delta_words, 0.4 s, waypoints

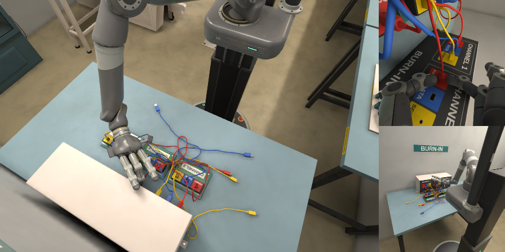R -160 713 168, 40 29 -87, 34 -93 -15, 18, tips 0 -22 157, 30 105 171, 0 19 160, -30 105 171. Base. Camera 839, 1 87 49, 100 -1 0

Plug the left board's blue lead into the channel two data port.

R left 5 up 4 away 8 tipaway 0 open 5t500497500i500518487m500503500r500519487 B500500500
